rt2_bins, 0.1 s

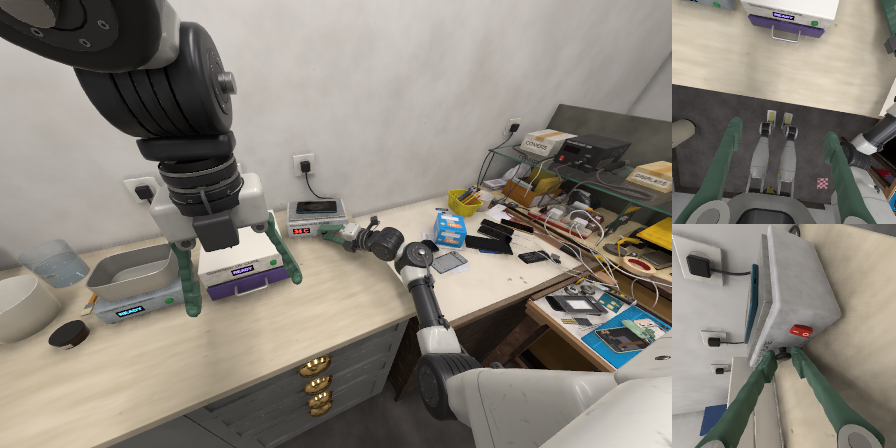R 780 -223 37, 82 47 -32, -10 -45 -89, 22. L 434 11 279, 0 0 -100, 0 -100 0, 124. Head -22 38. Camera 201 -33 549, 73 -29 -62, -37 -93 0

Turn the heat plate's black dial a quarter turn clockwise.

0 128 128 128 128 128 128 180 128 128 128 128 128 128 0 128 128
